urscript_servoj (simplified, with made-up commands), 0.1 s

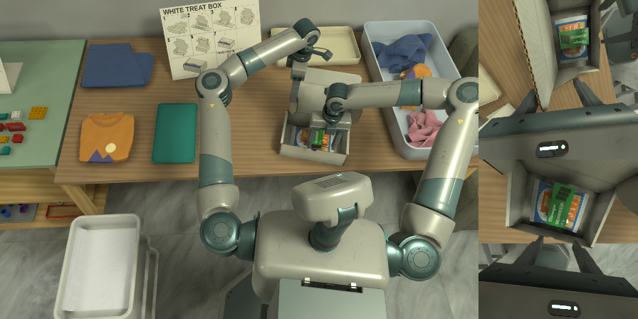R joints 119 21 -117 111 110 -67 79, 528 -59 875, 0 0 -100, 2 -100 0, 76. L joints 101 15 -85 71 98 -100 -38, 697 57 966, 1 -1 -100, -100 9 -1, 76. Torso joints 560. Base. Camera -260 169 1981, 53 5 -85, 11 -99 1
right: servoj([2.0685, 0.3583, -2.0419, 1.9435, 1.9251, -1.1639, 1.3813])
right: rq_move(104)
left: servoj([1.7696, 0.2597, -1.4884, 1.2339, 1.7055, -1.7474, -0.6632])
left: rq_move(104)
set_torso([0.560])
set_base([0.000, 0.000, 0.0000])

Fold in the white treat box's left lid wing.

right: servoj([2.0698, 0.4619, -2.0259, 1.9787, 1.9087, -1.2132, 1.1184])
left: servoj([1.7694, 0.3613, -1.5081, 1.3184, 1.7165, -1.7386, -0.6083])
set_base([0.000, 0.000, -0.0003])
